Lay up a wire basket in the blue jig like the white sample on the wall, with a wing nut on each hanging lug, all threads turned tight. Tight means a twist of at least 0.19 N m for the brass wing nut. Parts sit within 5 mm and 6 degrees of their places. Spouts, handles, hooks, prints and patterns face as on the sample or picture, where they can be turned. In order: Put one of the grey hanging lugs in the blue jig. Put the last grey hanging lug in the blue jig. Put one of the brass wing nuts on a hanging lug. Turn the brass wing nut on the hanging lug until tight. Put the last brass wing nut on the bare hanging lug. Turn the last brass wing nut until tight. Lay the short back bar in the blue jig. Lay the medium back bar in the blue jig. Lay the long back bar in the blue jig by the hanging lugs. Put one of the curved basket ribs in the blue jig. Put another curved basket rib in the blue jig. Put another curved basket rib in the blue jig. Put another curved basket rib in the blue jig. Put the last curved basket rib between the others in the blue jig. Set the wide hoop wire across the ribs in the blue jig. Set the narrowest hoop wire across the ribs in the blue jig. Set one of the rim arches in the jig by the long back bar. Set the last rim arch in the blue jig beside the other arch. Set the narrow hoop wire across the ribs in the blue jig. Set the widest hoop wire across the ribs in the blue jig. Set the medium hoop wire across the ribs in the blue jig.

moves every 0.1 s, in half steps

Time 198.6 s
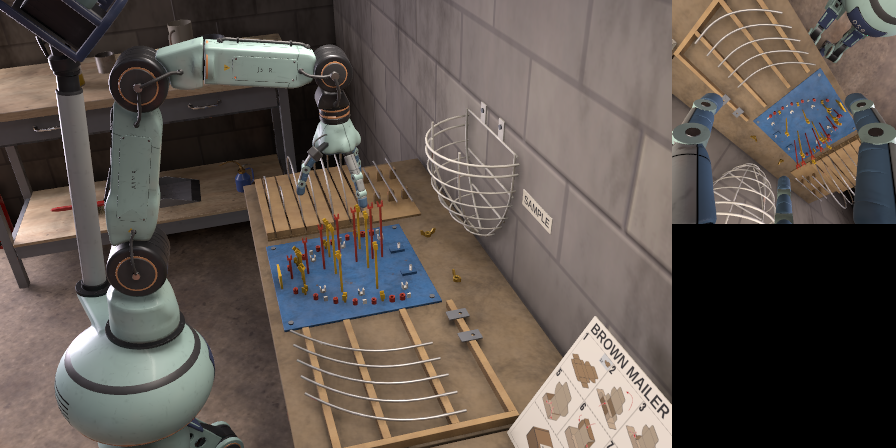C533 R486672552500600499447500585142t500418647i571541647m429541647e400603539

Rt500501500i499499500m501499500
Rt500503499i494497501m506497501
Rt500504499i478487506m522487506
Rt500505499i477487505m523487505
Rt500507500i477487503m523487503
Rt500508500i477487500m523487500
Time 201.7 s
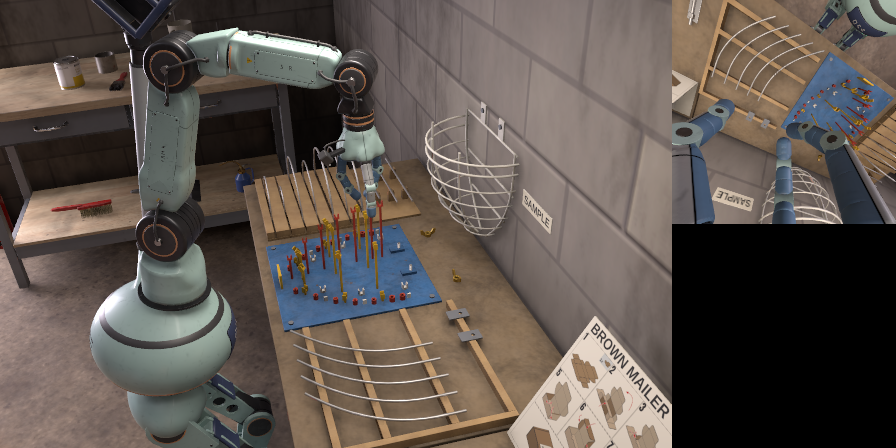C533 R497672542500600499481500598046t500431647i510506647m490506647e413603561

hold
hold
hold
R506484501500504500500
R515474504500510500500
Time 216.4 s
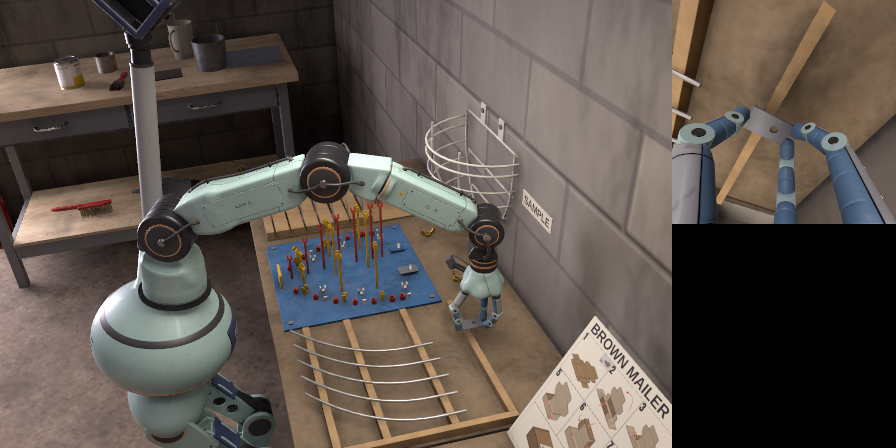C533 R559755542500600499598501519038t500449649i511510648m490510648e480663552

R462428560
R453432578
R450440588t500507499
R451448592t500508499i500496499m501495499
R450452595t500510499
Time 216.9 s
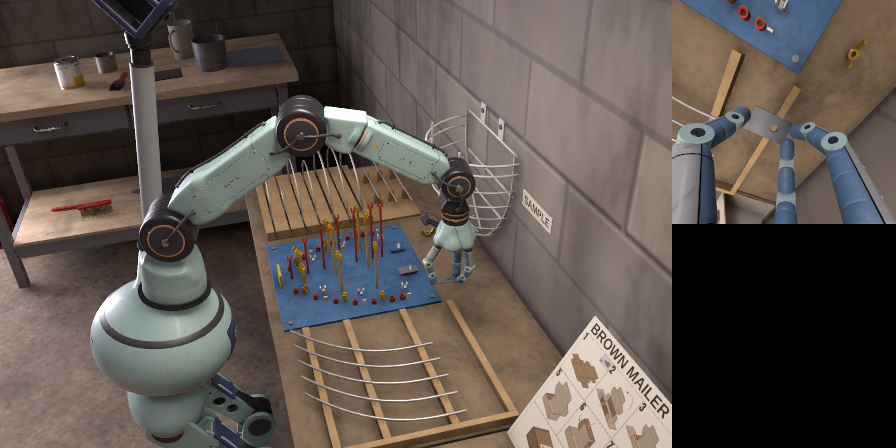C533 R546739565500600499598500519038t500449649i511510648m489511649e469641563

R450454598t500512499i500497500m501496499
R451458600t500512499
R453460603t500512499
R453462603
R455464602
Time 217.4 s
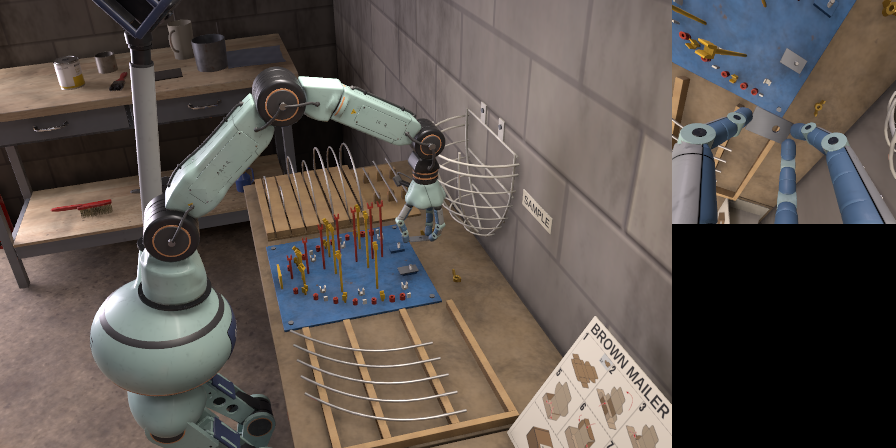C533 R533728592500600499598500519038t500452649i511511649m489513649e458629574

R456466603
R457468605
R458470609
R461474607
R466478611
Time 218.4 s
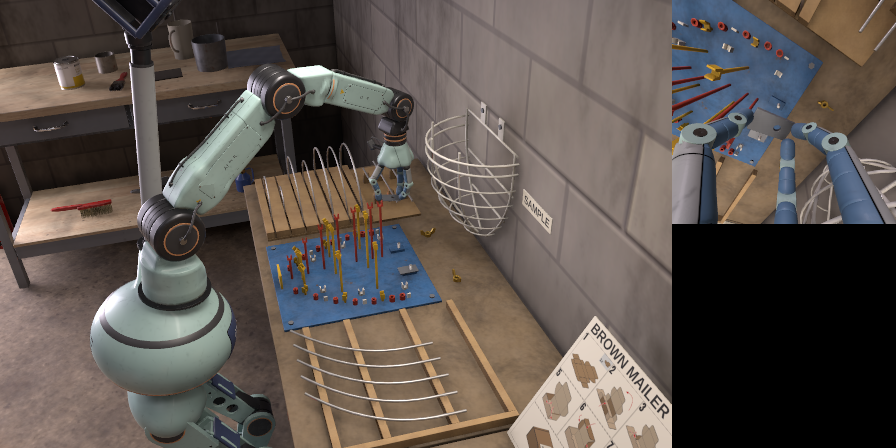C533 R522731640500600498598501519037t500453649i512512649m489512649e454635597

R526594474
R515582477
R509572486
R504558495
R500546497
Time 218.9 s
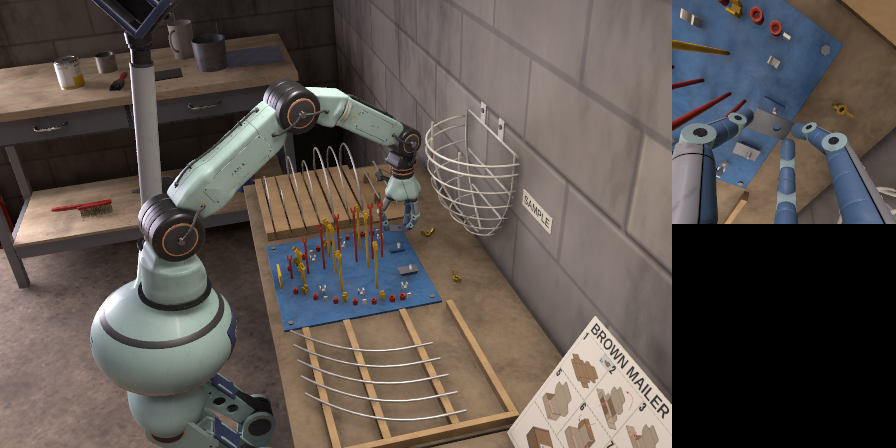C533 R525750637499600499598501519037t500453649i512512649m489512649e461644598

R500530497
R499516498
R500504500
hold
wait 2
R496508498499500491500
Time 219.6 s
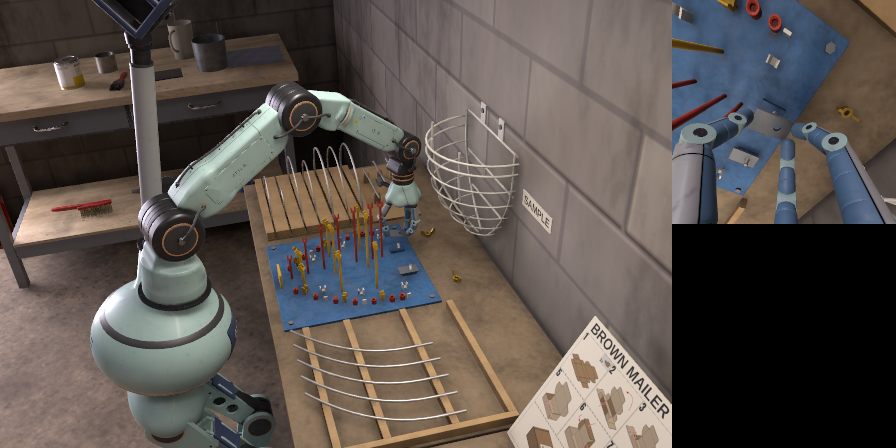C533 R525754636500600499598501519037t500453649i512512649m489512649e462646598

R492516496498500480500
R489520495497498475500
R489522495497498475500
R493522497497498482500
R496518501
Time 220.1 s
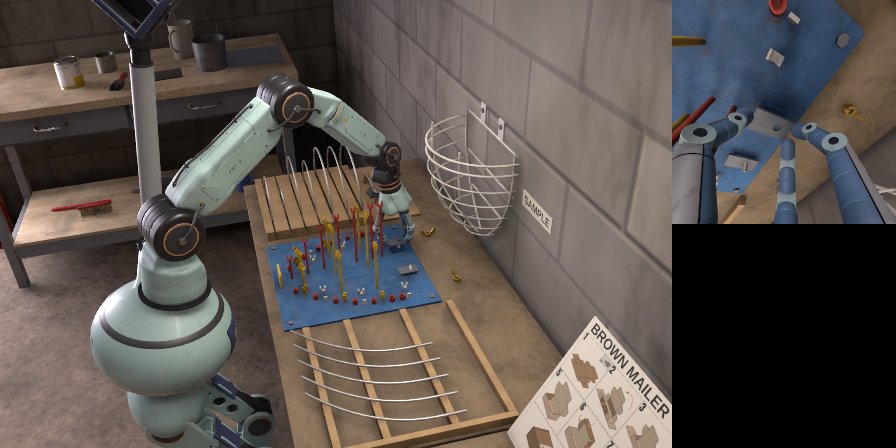C533 R524759635518598497596483521037t500453649i512512649m489512649e458642599

R500516500
R500514500
Rt500504499
Rt500504498i499495499
R503502500i499496499
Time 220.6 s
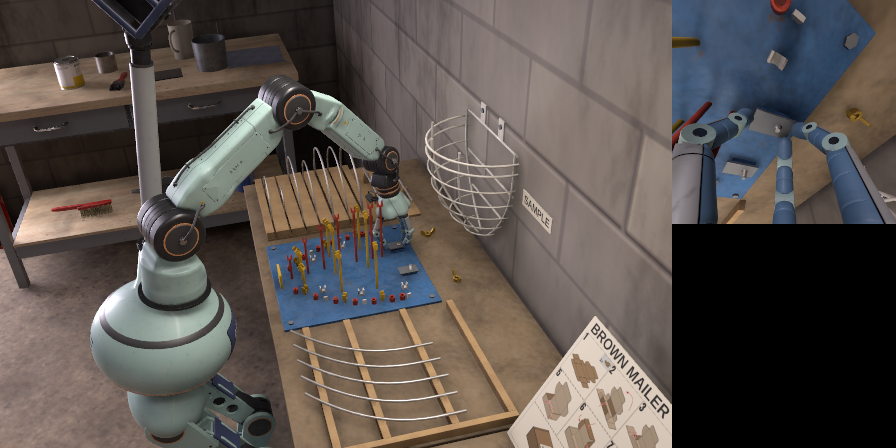C533 R523762635519598496596482521035t500453648i512512649m489507648e459643600

Rt500506499i500497500
R500500500t500510499
Rt500511499
hold
hold
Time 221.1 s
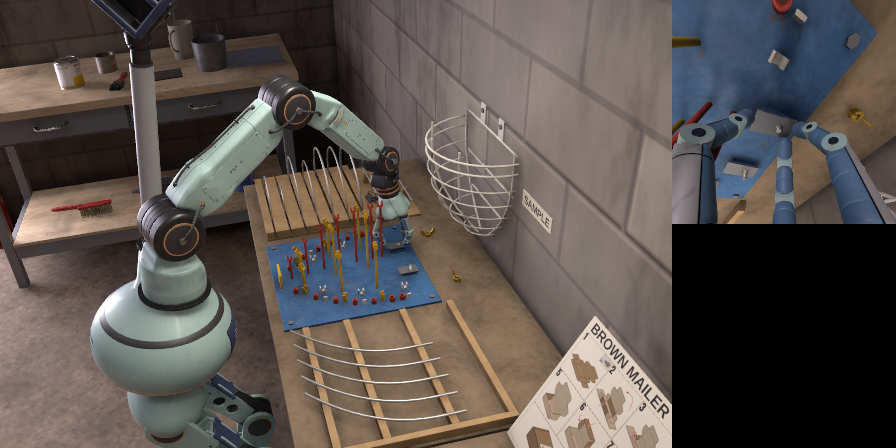C533 R523762635519598496596482521034t500455648i513512650m490507648e459643600

R505506504
R507512503
R507510503t500505499
Rt500507499i500497500m500499500
Rt500510499
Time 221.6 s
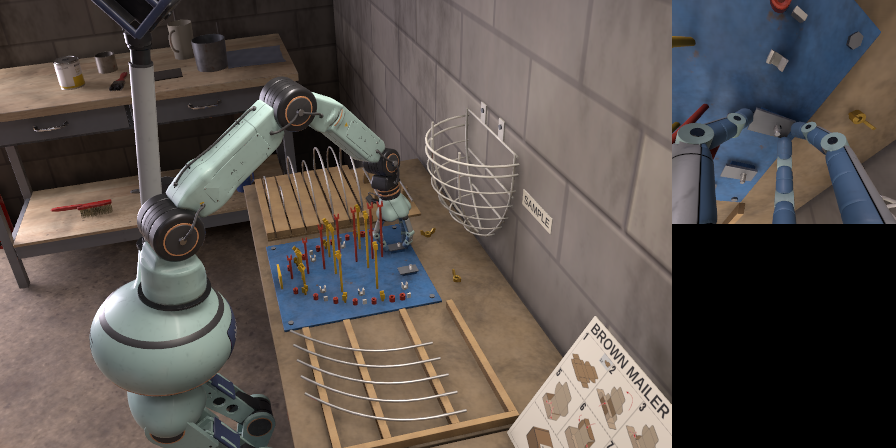C533 R524764635519598496596483521034t500453647i512511650m490507648e460644601

Ri501498500m499499500
Rt500494500i502501500m497502500
Rt500490500i503502500
hold
Rt500490499i502501500m497502500
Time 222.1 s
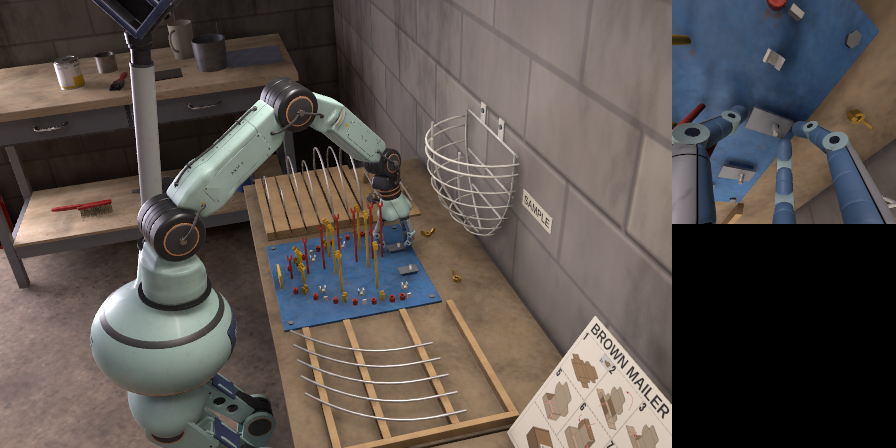C533 R524764636519598497596482521044t500445648i514512650m487508648e460644601

Rt500491499i504500500m497501500
Rm497501500
Rt500498500i504500500m497501500
Ri504500500m497501500
hold
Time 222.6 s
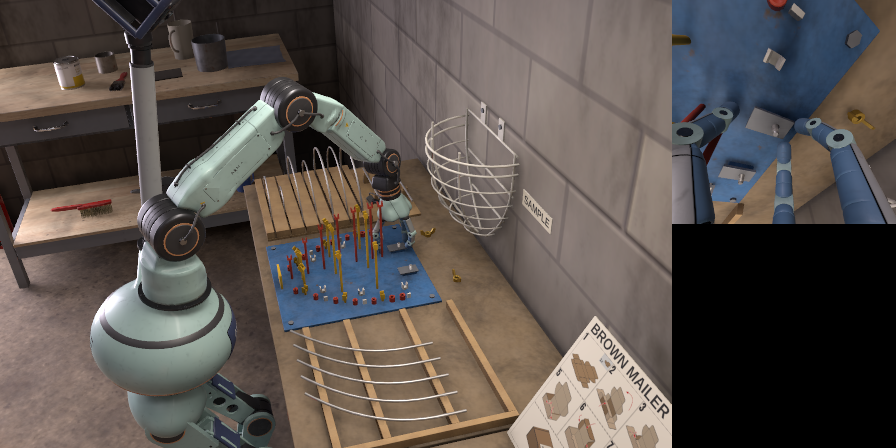C533 R524764635519598497596482521054t500437647i519512650m483510647e460644601

Ri502500499m499501499
hold
Ri500500499
Ri499499499
R500498500i498499499
R504482502i498499499
R506466505i498499499
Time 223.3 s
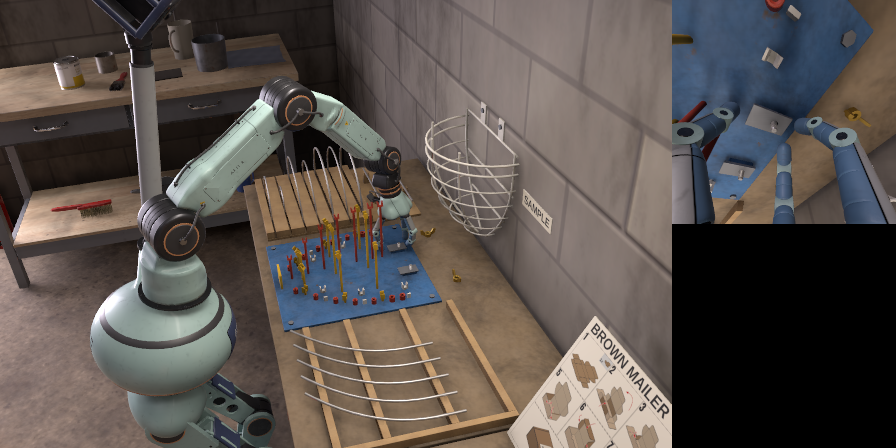C533 R525761636519598497596482521054t500437647i519511648m482511647e459644600

R509454509i499499499
R513448511
R510438507
R504428502
R500420500
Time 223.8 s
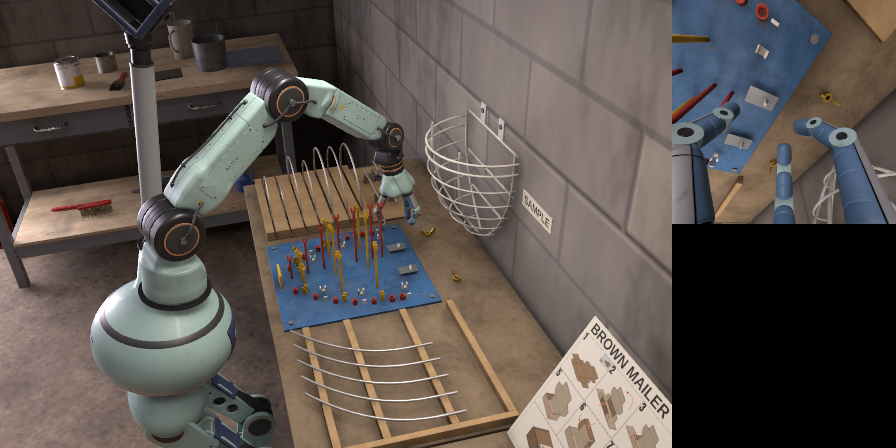C533 R527745637519598497596482521054t500437647i518510647m482511647e456637598

R500416500
R501412502
R500416500
R500412500
R500410500
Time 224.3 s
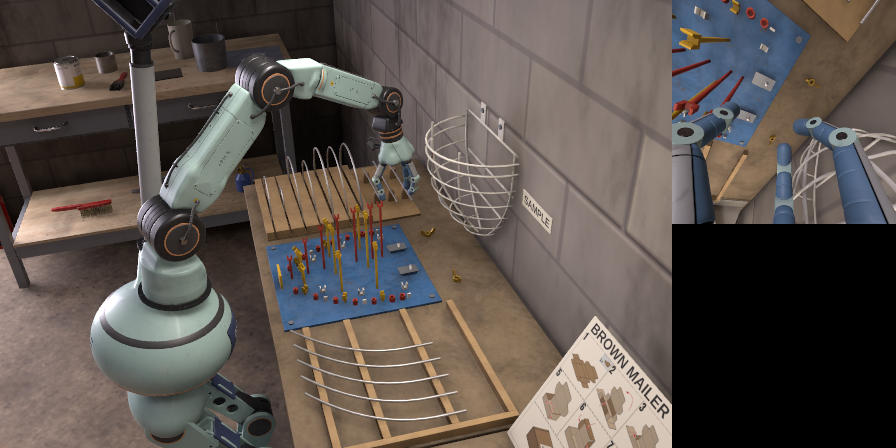C533 R527721637519598497596482521054t500437647i518510647m482511647e449628594

R503398500
R500394497
R497416482501500509500
R497450465502502516500
R498518457503502518500
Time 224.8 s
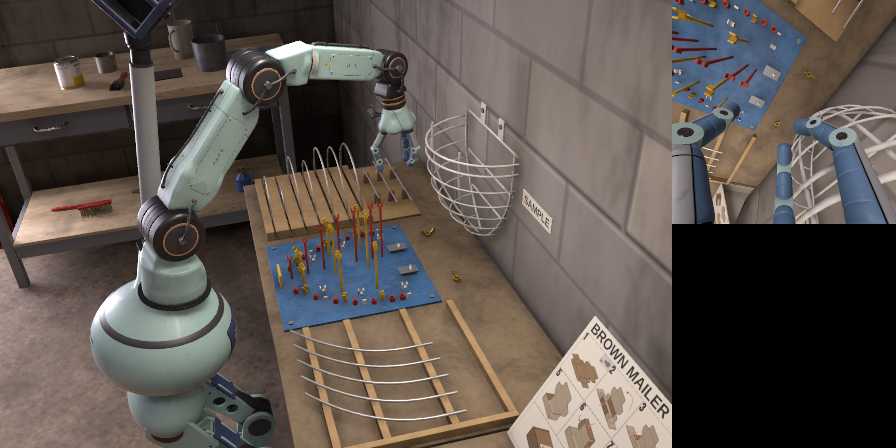C533 R526701632512599498597489520054t500437647i518510647m482511647e446624589

R497580458502500516500
R497608465501500514500
R497614472501502512500
R498610480501502509500
R498608484
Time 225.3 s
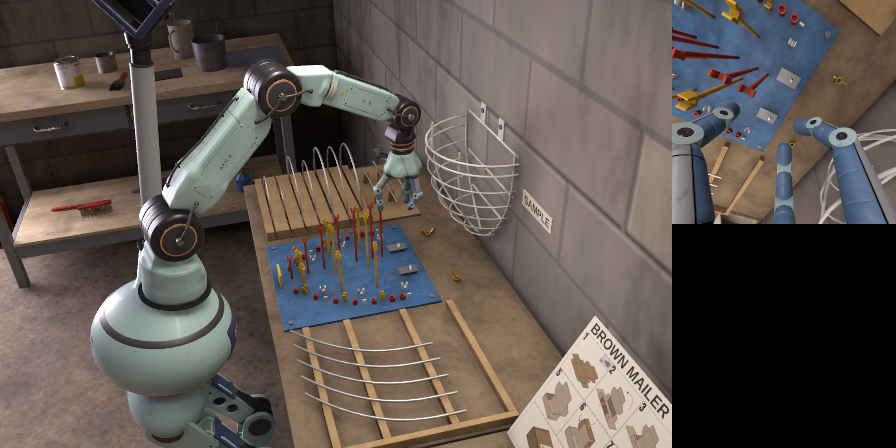C533 R525726625501600499598499519054t500437647i518510647m482511647e453630589

R499608491500500503500
R499600496
R499592498
R499576498
R500546500
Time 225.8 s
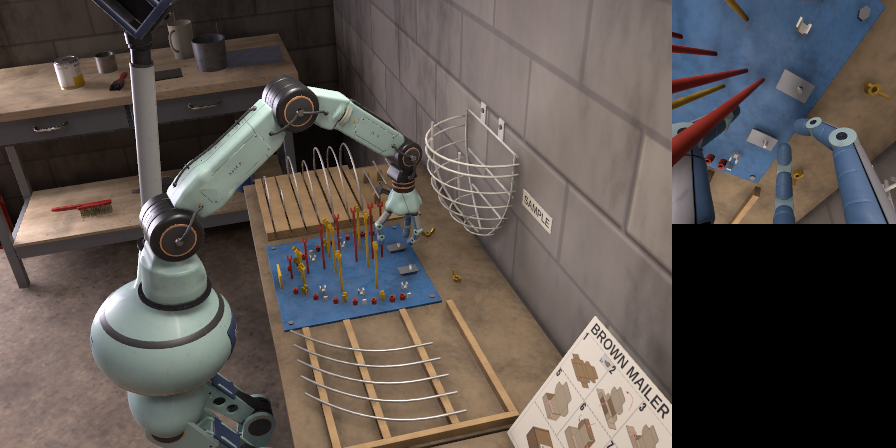C533 R524754623499600499598501519054t500437647i518510647m482511647e461641592

hold
hold
hold
hold
R500476500t500511500i497499500m502498500
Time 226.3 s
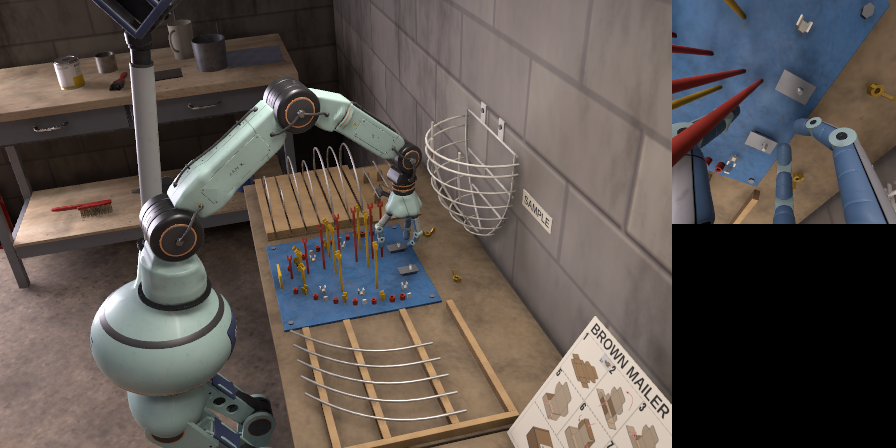C533 R524754624500600499598501519053t500437647i518510647m482511647e462641592

R498454497503504500500t500517500
R494446477511522502500t500515500
R492456454519542506500t500511500
R499476437528560512500t500512500
R510500429533572518500t500512500
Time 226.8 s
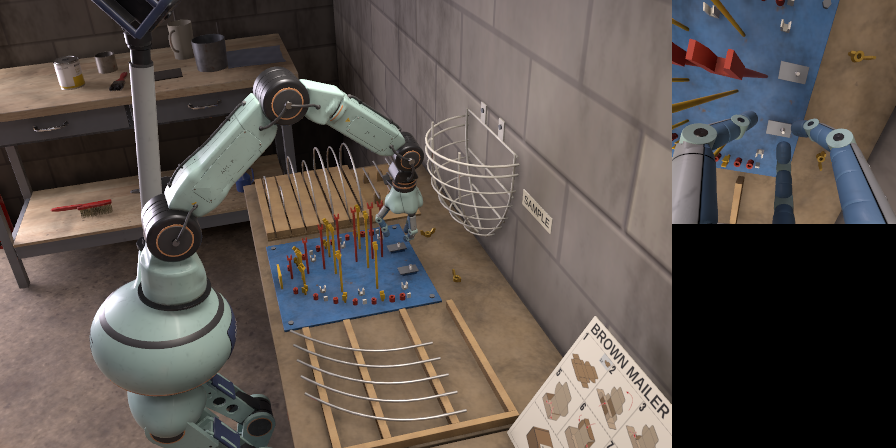C533 R523744614497599516599506484035t500460647i516509647m484509646e458632583

R528514426535578524500t500513499
R543520430534576527500t500513499
R553524437532572531500t500513500
R563528440530568535500t500512500
R572532446527562537500t500501499i496498498m504498498
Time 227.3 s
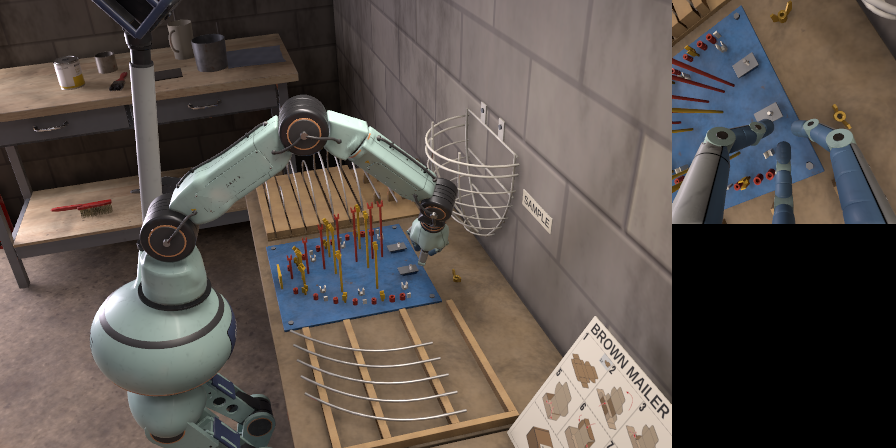C533 R537750597492587549560543433021t500480647i515509647m484509646e470643566

R578534451525556538500t500504500i500500499m500501500
R581536459524550537500i501500500m500501500
R581540466523544535500
R567536476517532527500
R550534484511522519500
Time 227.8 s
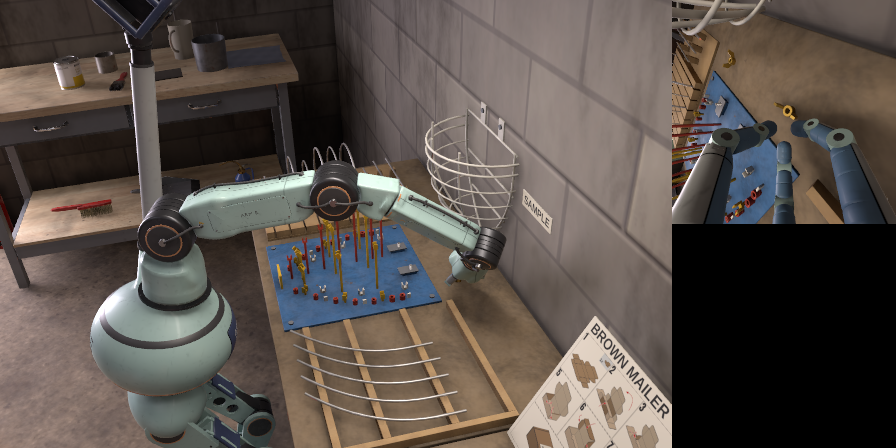C533 R557759588490573568514569429019t500482647i515509647m485509646e483675554

R530528493505512511500
R516526501504506505500
R508516504
hold
hold
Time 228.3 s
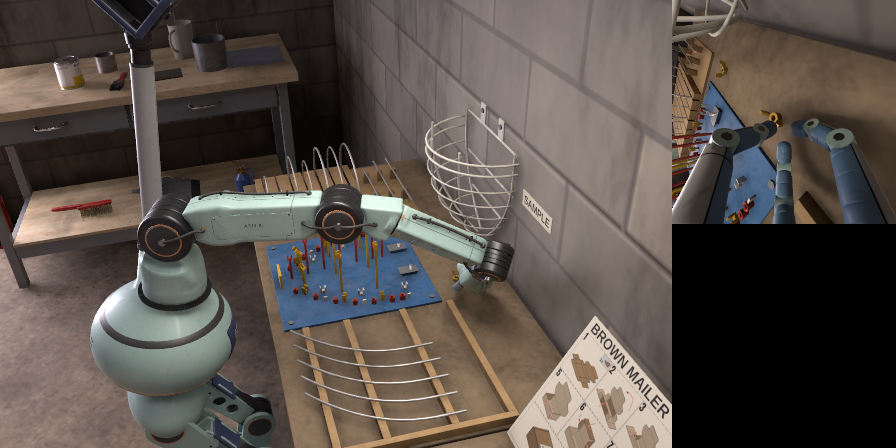C533 R560763587490571570508571430019t500482647i515509647m485509646e485689552

hold
hold
R494504509494494499500
R488508518489490498500
R487512527492492499500
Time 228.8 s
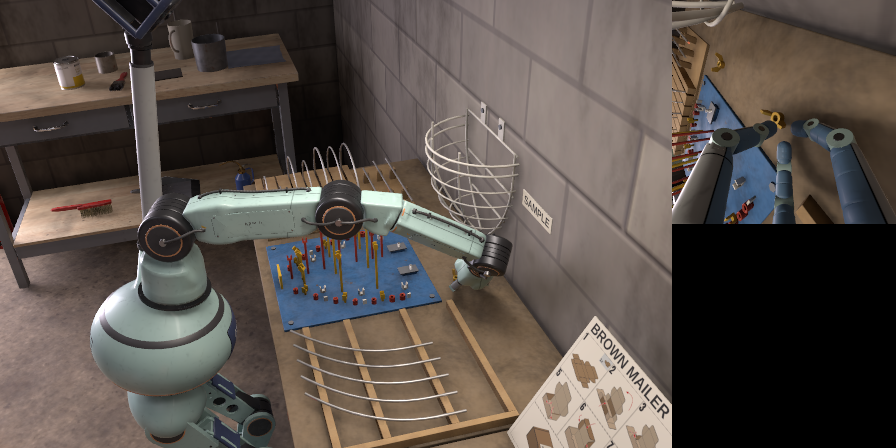C533 R558764590488574566512567427019t500482647i515509647m485509646e485687554

R490516527
R492516526
R496512518
R497506510
hold
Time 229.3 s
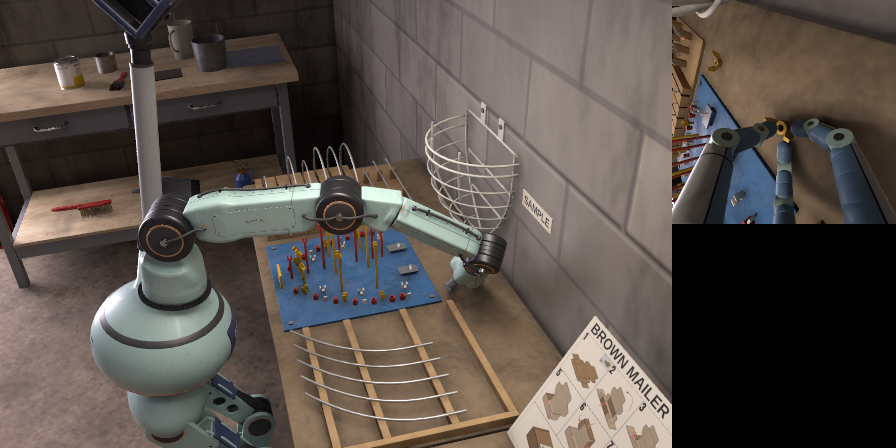C533 R557767595487574566512567427019t500482647i515509647m485509646e485686557

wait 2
Ri495497500m504497501
hold
Ri494497500m505497500
Ri493496498m507496498
Ri493496497m508496497
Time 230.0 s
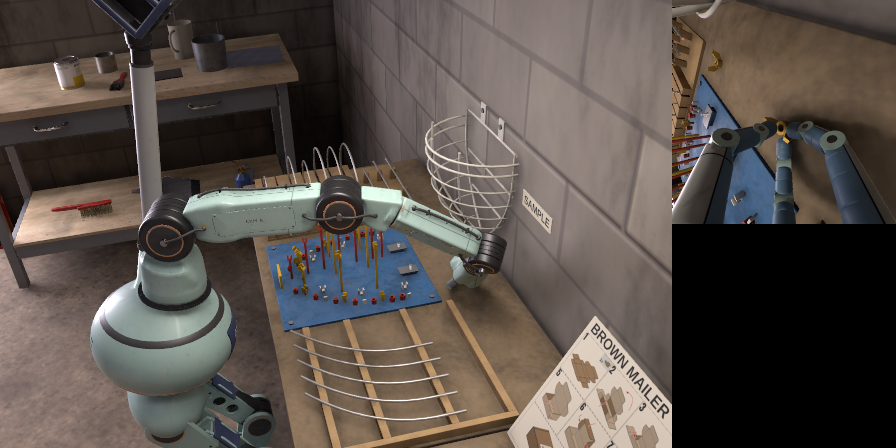C533 R557767595487574566512567427011t500482647i509505646m490506647e485686558

Ri494497497m507496497
Ri491496496m508496496
Ri490497496m509496496
Ri489498495m510497495
Ri487499494m512499494
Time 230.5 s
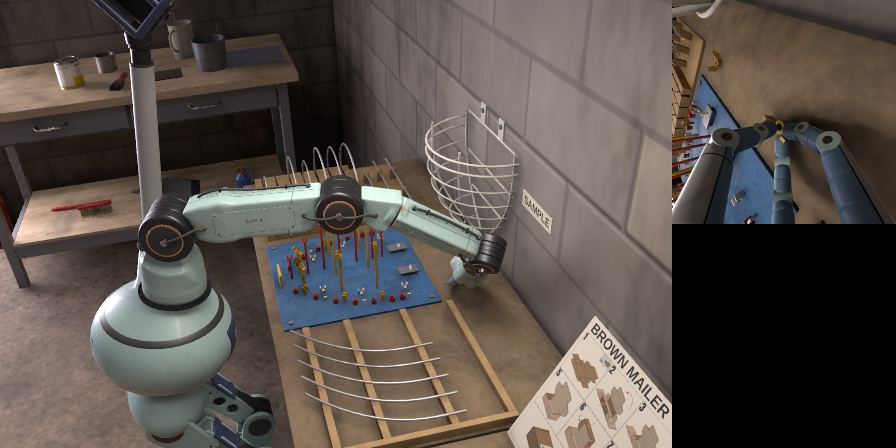C533 R557767595487574566512567427007t500482647i507502646m492502646e485686558

Ri486501494m513500494
Rm514501494
R500498497
R504488485
R507476473
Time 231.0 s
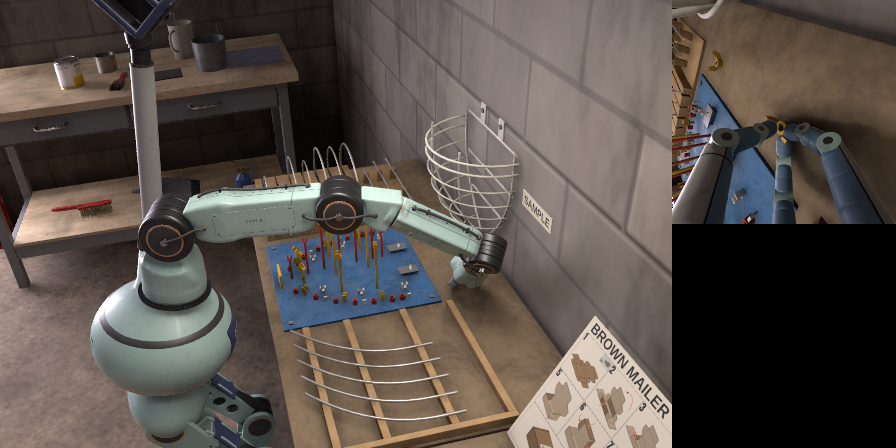C533 R557766594487574566512567427007t500482647i507504646m492504646e485686557

R499462471
R484454482
R459454508
R433462531500500497500
R414466545
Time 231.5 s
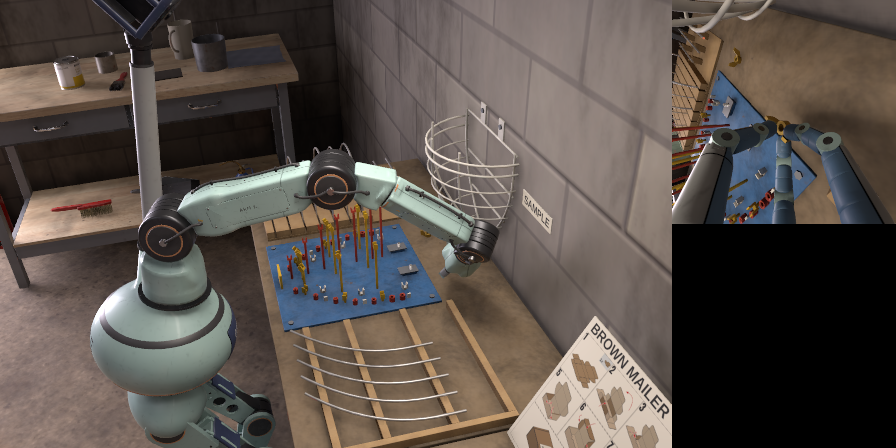C533 R549756593489574566513567427007t500482647i507504646m492504646e481666557

R405470549
R414482542
R433494534500498500500
R456510522
R480518510
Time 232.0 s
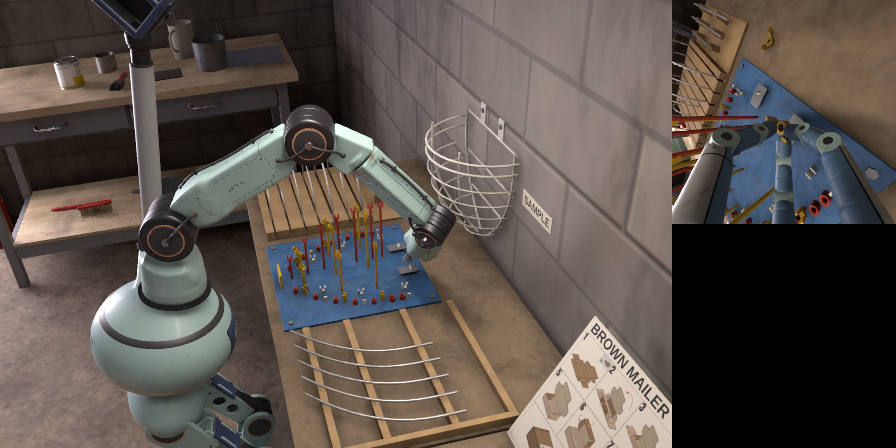C533 R530751603490574566514567427007t500482647i507504646m492504646e472647563

R495514504
hold
hold
hold
hold
R500514497511500505500
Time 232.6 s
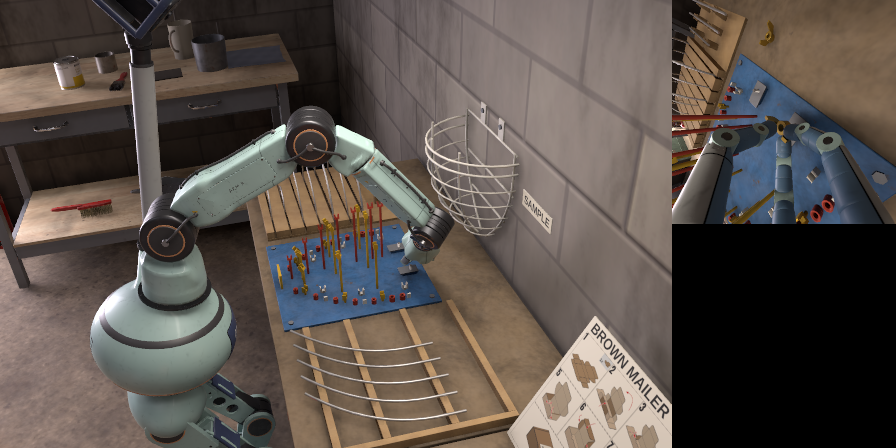C533 R528754604489574566514567427007t500482647i507504646m492504646e473648563

R498526497519500509500
R499526496513500508500
R499520498
R498518501
R500516500
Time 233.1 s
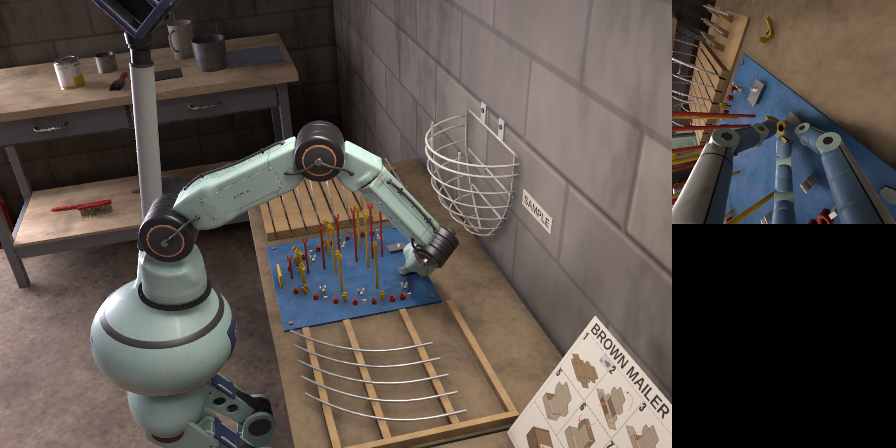C533 R528760603485567572511574433007t500482647i507504646m492504646e477655561

hold
hold
hold
R500500500
hold
hold
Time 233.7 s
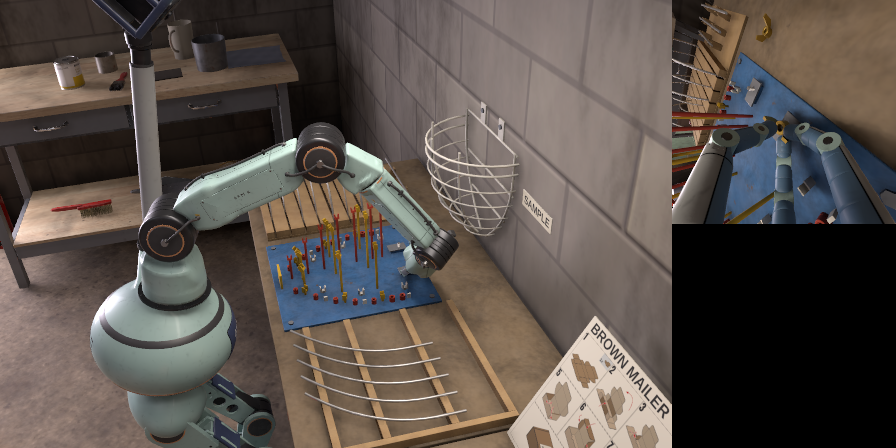C533 R528761603485567572511574433007t500482647i507504646m492504646e477656561

Ri493500497m507499497
Ri499500500m501500500
Rt500498500i502501500m498501500
Rt500495500i503502500m497502500
Rt500490500i513508499m488508499
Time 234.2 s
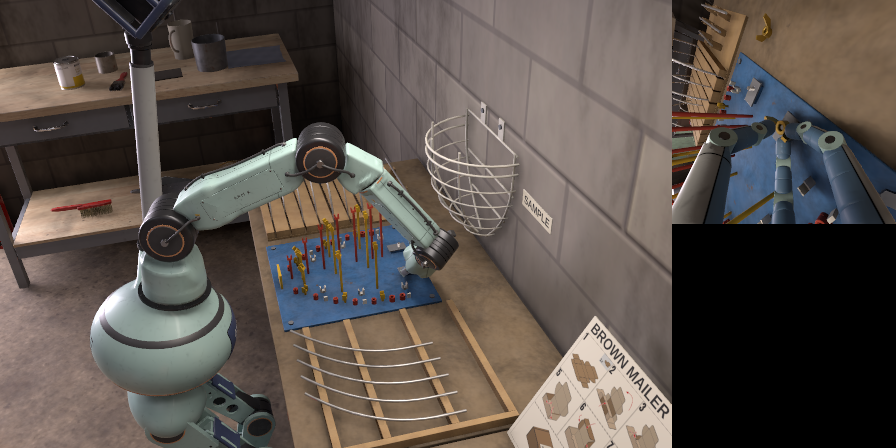C533 R528761603485568572511574433014t500479647i510505647m489506647e477656561

Rt500480500i523514499m477514499
Rt500471500i530518500m470518500
Rt500480499
Rt500491499m487507500
Ri505503500
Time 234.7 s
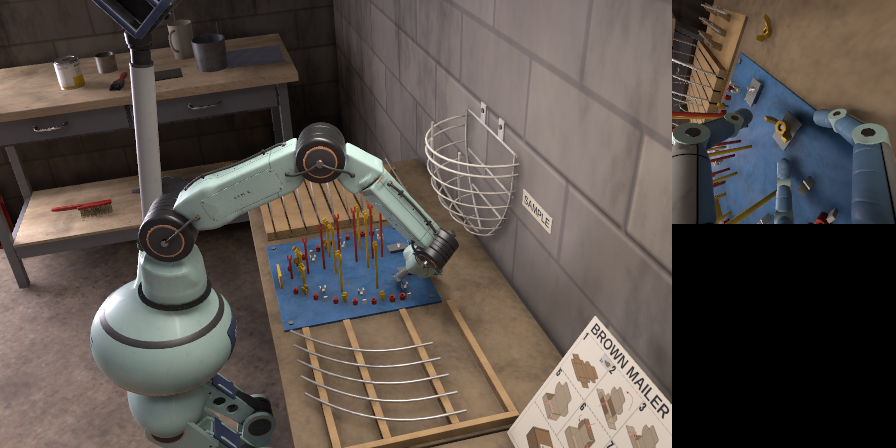C533 R528761603485568572511574433079t500452646i540524647m459523647e477656561

Rm499501500
hold
R500492500
R500480500
R501474502494494492500
R504476502484484477500
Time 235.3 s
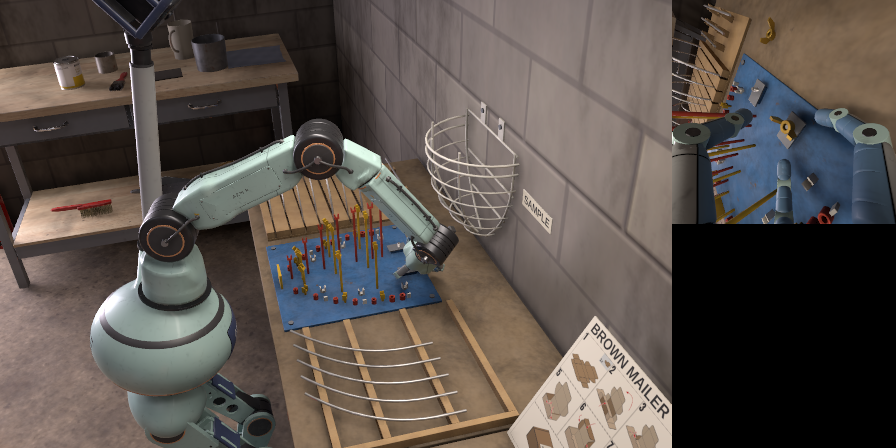C533 R528758603486569571514572432080t500452646i541524647m459524647e476653561

R505478504475472469500
R506482505470466465500
R506486505467462465500
R506490505467458467500
R507494507464456471500
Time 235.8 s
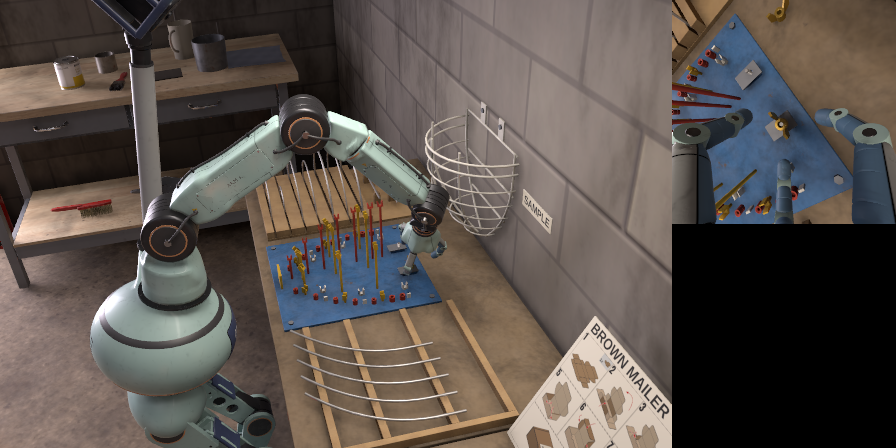C533 R530754604492589545556541428080t500452646i541524647m459524647e469642569

R507500507464456474500
R507502507462454475500
R505506506462454478500
R505512506461454484500
R506516505462454488500
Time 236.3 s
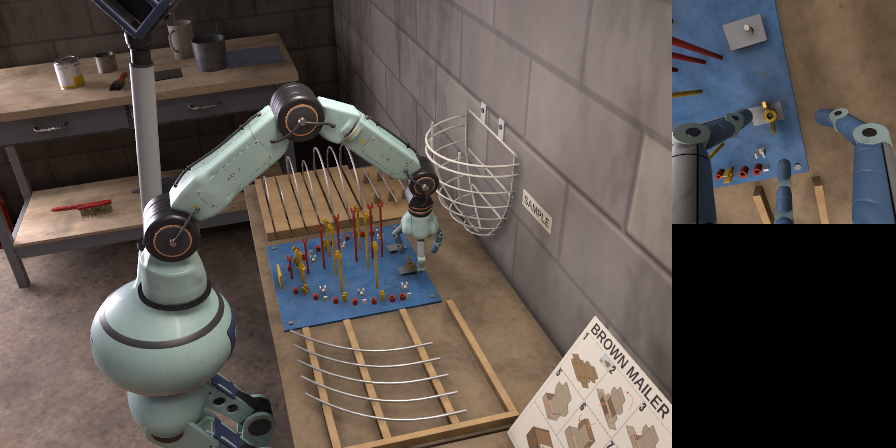C533 R532755604500600510588505452080t500452646i541524647m459524647e466641580

R505512504471466491500
R502504503486484495500
hold
hold
R500508500498500501500
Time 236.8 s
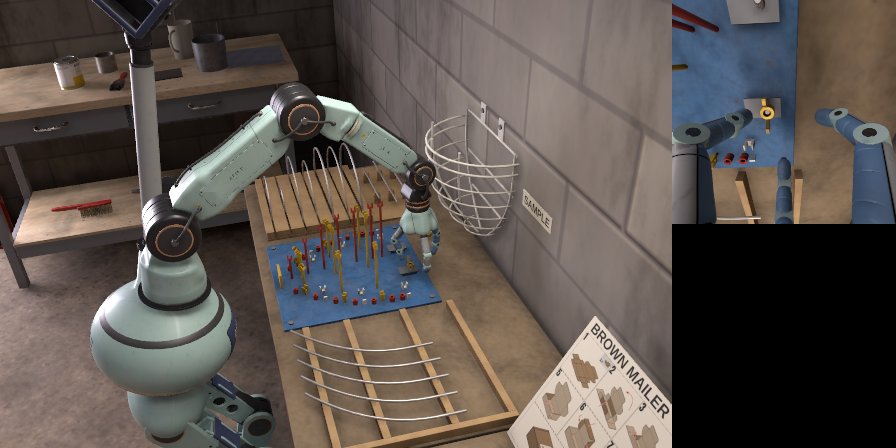C533 R533757604503600497594496467080t500452646i541524647m459524647e466642584

R500522500498498501500
R501524504500498500500
R504512512505500496500
R512500521510500493500
R525496521511500487500
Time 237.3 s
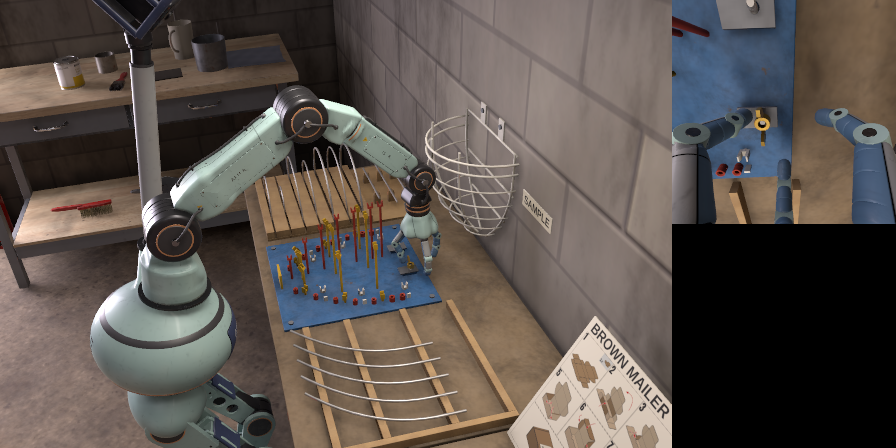C533 R534760607505600500594495468080t500452646i541524647m459524647e467644585

R534496513505500484500
R536494496500500483500
R530494481491500484500
R518494467485502489500
R501498464482502498500t500502501
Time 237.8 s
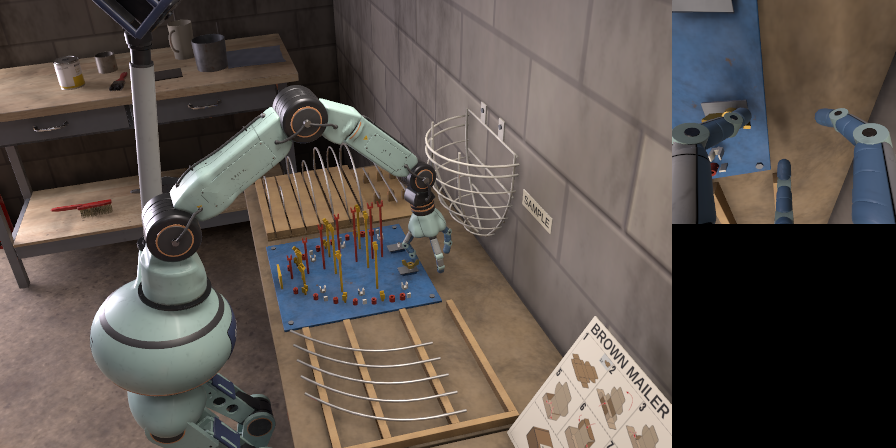C533 R542759605518598496593482468081t500450646i541524647m459524647e467644585

R484502465484500509500t500503501
R471506477489500515500
R462506495496500518500
R465508513506500515500t500499500
R476506528514500512500t500497500
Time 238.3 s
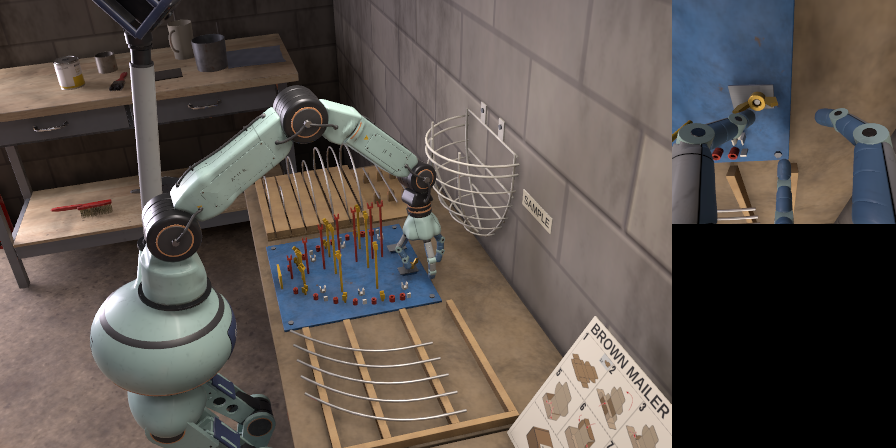C533 R535760601506599490594491469078t500455647i541524647m459524647e467644585

R491504536516500505500
R509502536518500497500t500497499
R524498527513502488500
R535494511507502483500t500499499
R536492496499500481500
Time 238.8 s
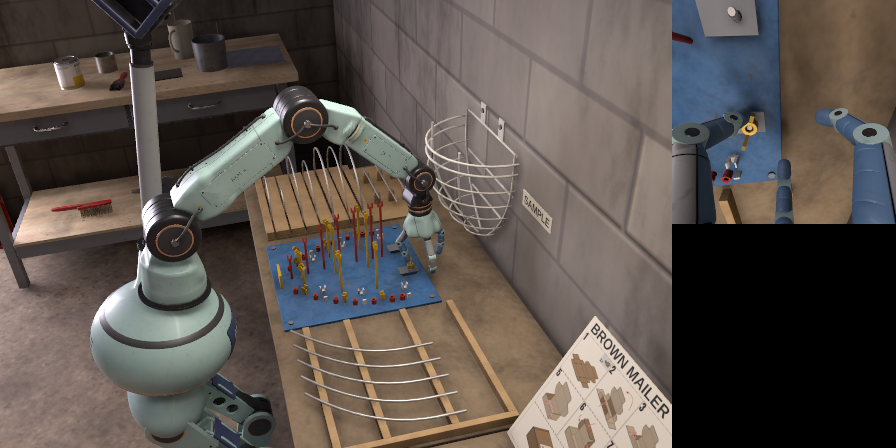C533 R538760609511599502594490467081t500450646i541524647m459524647e467644585

R530494481489500485500
R517496468484500492500t500503500
R500498463483500500500
R483502466484500509500t500503501
R468506479489502515500
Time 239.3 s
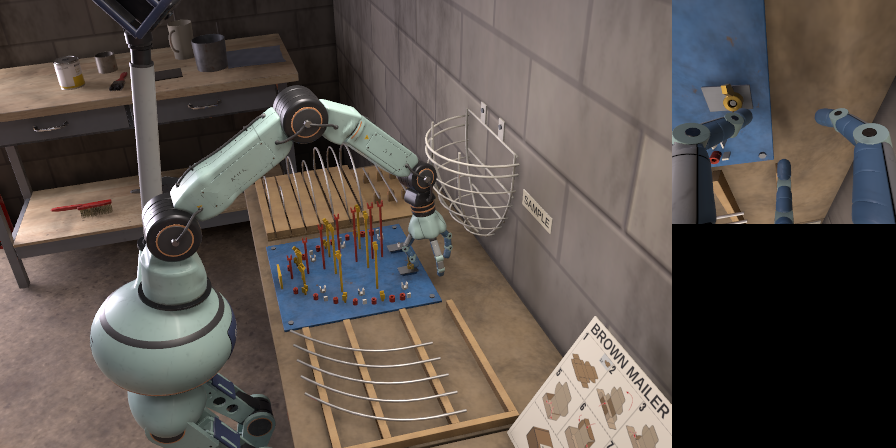C533 R541759601515598490594483469079t500452646i541524647m459524647e467644584

R463508497497500517500
R466508515506500515500t500499500
R477506526514500512500t500498500
R493504537518500504500
R510500535516502495500t500498500
